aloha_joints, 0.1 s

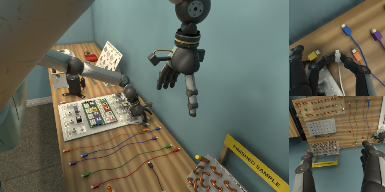R joints 141 20 -127 94 -72 46 65, 540 -147 522, 0 0 -100, 0 100 0, 126, tips 0 -75 145, 23 74 147, 0 74 147, -23 74 147. L joints 44 38 -58 54 -44 -11 139, 662 322 19, 38 -23 -90, -55 -84 -1, 11, tips 0 18 145, 23 -88 139, 0 -11 146, -23 -91 138. Torso joints 927. Base. Camera 262 -538 807, 34 78 -53, 92 -38 5
[0.766, 0.668, -1.019, 0.945, -0.776, -0.199, 2.431, 0.09, 0.000, 0.018, 0.145, 0.023, -0.088, 0.139, 0.000, -0.011, 0.146, -0.023, -0.091, 0.138, 2.461, 0.349, -2.223, 1.639, -1.249, 0.798, 1.143, 1.00, 0.000, -0.075, 0.145, 0.023, 0.074, 0.147, 0.000, 0.074, 0.147, -0.023, 0.074, 0.147, 0.927, 0.000, 0.000, 0.000]

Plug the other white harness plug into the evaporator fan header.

[0.765, 0.677, -1.018, 0.966, -0.784, -0.211, 2.437, 0.00, 0.000, 0.006, 0.140, 0.023, -0.081, 0.143, 0.000, 0.007, 0.138, -0.023, -0.084, 0.142, 2.461, 0.349, -2.223, 1.639, -1.249, 0.798, 1.143, 1.00, 0.000, -0.075, 0.145, 0.023, 0.074, 0.147, 0.000, 0.074, 0.147, -0.023, 0.074, 0.147, 0.927, 0.000, 0.000, 0.000]
